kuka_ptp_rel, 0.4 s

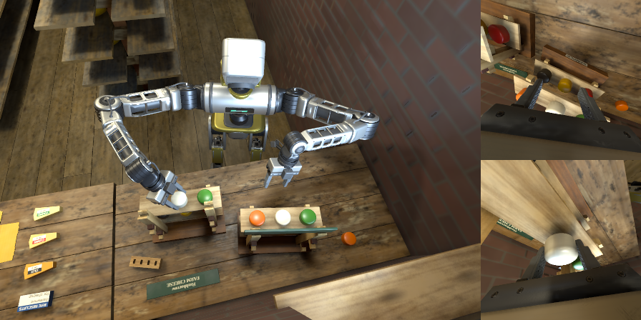R joints 122 59 -112 100 -59 70 142, 470 -216 261, 17 43 -89, -96 28 -4, 56. L joints 118 52 -94 124 -82 81 84, 402 147 276, 34 -15 -93, -17 96 -22, 69. Torso joints 407. Base. Camera 713 -15 1119, -43 3 -90, -2 100 4

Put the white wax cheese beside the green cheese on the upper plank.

R: PTP_REL {A1 -1.35, A2 0.28, A3 -0.32, A4 0.60, A5 -0.74, A6 -1.29, A7 -0.77}
R: GRIP(51.0)
